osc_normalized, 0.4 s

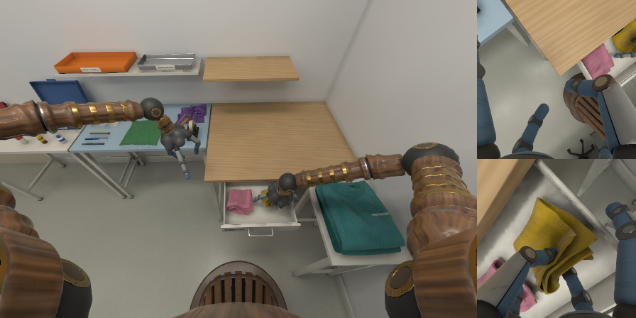R 533 -209 736, 17 0 -99, -99 1 -17, 4, tips 0 -10 179, 116 0 177, 1 13 180, -116 0 177. L 662 244 988, 4 -25 -97, 19 -95 26, 50, tips 0 35 179, 146 0 157, -1 -35 179, -146 0 157. Base. Head 0 52. Camera 112 0 1659, 61 0 -79, 0 -100 0

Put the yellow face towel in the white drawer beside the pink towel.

[-0.054, -0.003, -0.039, 0.002, 0.144, 0.000, 1.00, 0.000, 0.000, 0.000, 0.000, 0.000, 0.000, 0.000, 0.000, 0.000, 0.000, 0.000, 0.000, 0.000, 0.000, 0.000, 0.000, 0.000, 0.000, 0.48, 0.000, 0.000, 0.000, 0.000, 0.000, 0.000, 0.000, 0.000, 0.000, 0.000, 0.000, 0.000, 0.000, 0.000, 0.000, 0.000, 0.000]
